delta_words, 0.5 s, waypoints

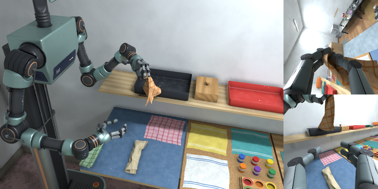R -94 842 961, 69 -2 73, 73 0 -69, 50, tips 0 -34 146, 12 33 147, -12 33 147. L 34 636 1091, 43 18 -89, -27 96 6, 0, tips 0 5 143, 12 -7 146, -12 -7 146. Base. Camera 1975, 1 56 83, 100 -2 0

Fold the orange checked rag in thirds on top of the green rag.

R right 11 up 68 near 9 tipaway 4 tipright 3 open 1t500500500i500500500m500500500 L right 7 up 51 near 5 tipnear 2 tipright 9t500491496i500511495m500509496 B500500500
